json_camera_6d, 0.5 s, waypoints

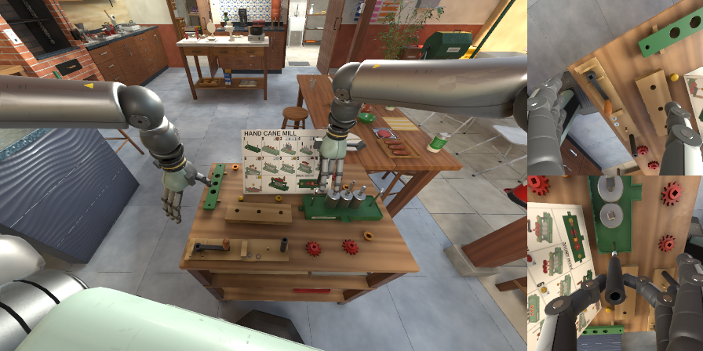R 211 -16 620, -1 70 71, 0 71 -70, 15, tips 0 -18 144, 23 82 144, 0 15 146, -23 78 145. L -229 74 563, 1 69 72, 54 -61 58, 126, tips 0 76 145, 23 -74 147, 0 -74 147, -23 -74 147. Base. Camera 679, 0 -69 -72
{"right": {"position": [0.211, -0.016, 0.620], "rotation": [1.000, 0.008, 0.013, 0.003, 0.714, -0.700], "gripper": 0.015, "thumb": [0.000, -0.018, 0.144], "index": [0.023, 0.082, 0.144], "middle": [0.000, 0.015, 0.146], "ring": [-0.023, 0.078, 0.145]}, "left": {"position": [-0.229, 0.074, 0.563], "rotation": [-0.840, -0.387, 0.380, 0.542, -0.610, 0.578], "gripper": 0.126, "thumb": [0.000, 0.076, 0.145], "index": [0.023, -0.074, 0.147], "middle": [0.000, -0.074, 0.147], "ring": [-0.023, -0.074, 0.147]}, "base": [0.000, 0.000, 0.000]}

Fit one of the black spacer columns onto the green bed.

{"right": {"position": [0.212, 0.042, 0.680], "rotation": [1.000, 0.008, 0.012, 0.003, 0.714, -0.700], "gripper": 0.000, "thumb": [0.000, -0.003, 0.138], "index": [0.023, 0.083, 0.144], "middle": [0.000, -0.007, 0.136], "ring": [-0.023, 0.077, 0.145]}, "left": {"position": [-0.229, 0.074, 0.562], "rotation": [-0.840, -0.387, 0.381, 0.542, -0.610, 0.578], "gripper": 0.126, "thumb": [0.000, 0.076, 0.145], "index": [0.023, -0.074, 0.147], "middle": [0.000, -0.074, 0.147], "ring": [-0.023, -0.074, 0.147]}, "base": [0.000, 0.000, 0.000]}
